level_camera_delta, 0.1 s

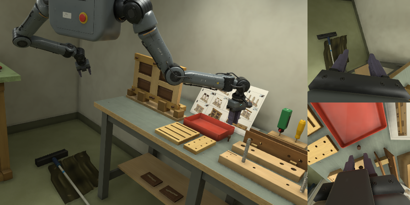R 490 530 1289, 0 100 0, 87 0 50, 28. L -444 522 1883, 6 79 61, 91 -30 29, 58. Base. Camera 1452, 4 34 94, 99 -12 0

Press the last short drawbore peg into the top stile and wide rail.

R501520501 L500500500 B500500500
